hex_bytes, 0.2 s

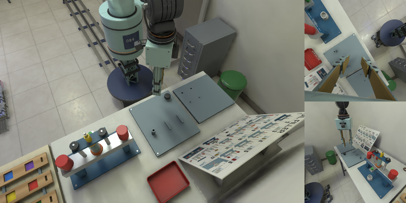R 27 580 469, -1 100 -1, 17 1 98, 52. Base. Camera 764, 0 83 56, 100 0 0

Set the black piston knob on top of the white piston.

71697697F800800800B48800800800
